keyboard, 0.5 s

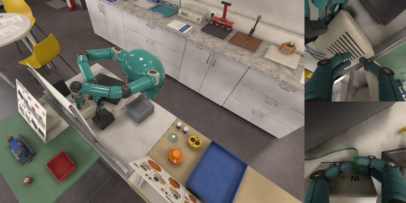R -413 1037 718, -5 100 -4, 69 1 -72, 8, tips 0 -14 129, 12 10 130, -12 12 131. L -504 934 639, -24 97 8, 1 8 -100, 18, tips 0 18 145, 12 -17 146, -12 -17 146. Base. Camera 1931, 2 81 59, 100 -3 0

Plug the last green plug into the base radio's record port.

R> z14 thumb 0 -3 0 index 0 3 0 middle 0 3 0 L> a1 f9 thumb 0 1 0
